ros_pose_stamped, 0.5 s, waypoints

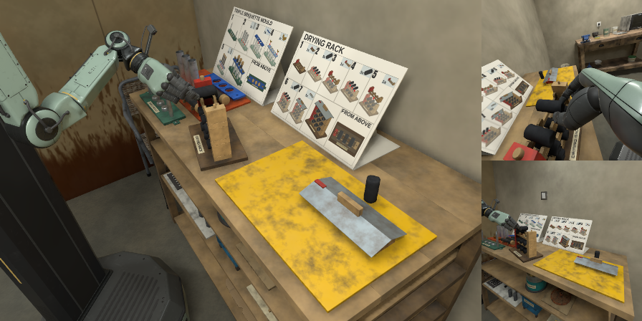R 388 324 197, 66 32 -68, 49 -87 7, 13, tips 19 35 148, 20 80 150, 8 54 76, -14 51 68. Base. Camera 807 -545 656, -25 75 -61, 96 25 -9
pose: {position: {x: 0.3881, y: 0.3241, z: 0.1965}, orientation: {x: -0.881, y: -0.247, z: -0.396, w: 0.073}}
gripper: {position: 0.0128}
thumb: {thumb_x: 0.0193, thumb_y: 0.0350, thumb_z: 0.1480}
index: {index_x: 0.0202, index_y: 0.0798, index_z: 0.1498}
middle: {middle_x: 0.0083, middle_y: 0.0541, middle_z: 0.0761}
ring: {ring_x: -0.0136, ring_y: 0.0515, ring_z: 0.0677}
base: {forward: 0.0000, left: 0.0000, turn_left: 0.000}

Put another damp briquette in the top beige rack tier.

pose: {position: {x: 0.3881, y: 0.3251, z: 0.1640}, orientation: {x: -0.880, y: -0.242, z: -0.403, w: 0.073}}
gripper: {position: 0.0000}
thumb: {thumb_x: 0.0211, thumb_y: 0.0469, thumb_z: 0.1451}
index: {index_x: 0.0223, index_y: 0.0671, index_z: 0.1463}
middle: {middle_x: 0.0082, middle_y: 0.0533, middle_z: 0.0768}
ring: {ring_x: -0.0135, ring_y: 0.0507, ring_z: 0.0682}
base: {forward: 0.0000, left: -0.0001, turn_left: 0.001}
